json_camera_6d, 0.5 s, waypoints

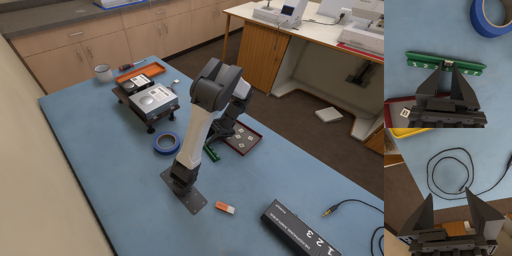R 614 303 438, -5 68 73, -65 -57 49, 75. L 59 56 780, -42 76 49, -50 -65 57, 25. Camera 1444, 0 -67 -74
{"right": {"position": [0.614, 0.303, 0.438], "rotation": [-0.756, 0.451, -0.474, -0.653, -0.574, 0.495], "gripper": 0.075}, "left": {"position": [0.059, 0.056, 0.780], "rotation": [-0.757, 0.004, -0.653, -0.498, -0.651, 0.573], "gripper": 0.025}}

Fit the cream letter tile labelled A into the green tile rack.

{"right": {"position": [0.614, 0.303, 0.438], "rotation": [-0.756, 0.452, -0.474, -0.653, -0.574, 0.495], "gripper": 0.075}, "left": {"position": [0.076, 0.024, 0.758], "rotation": [-0.797, 0.097, -0.596, -0.503, -0.653, 0.567], "gripper": 0.075}}
